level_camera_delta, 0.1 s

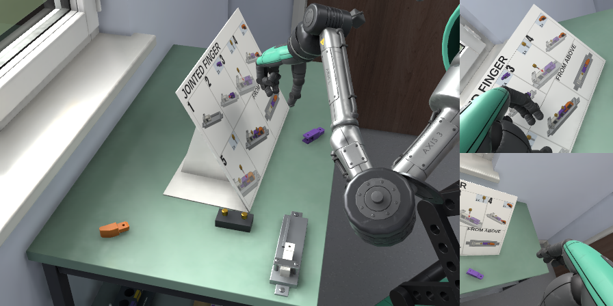R 338 379 1056, 0 100 0, -58 0 81, 96, tips 15 -12 123, 21 106 124, 4 106 125, -13 107 122, -28 104 102. L 115 560 932, 0 100 0, 63 0 -78, 38, tips 15 -20 124, 24 -73 125, 6 -74 125, -10 -40 66, -21 -39 60. Base. Camera 779, 1 61 80, 100 -2 0

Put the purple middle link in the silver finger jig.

R500500500 L524528536500498500497t500497500i500502500m500502500r500500500l500500501 B500500500
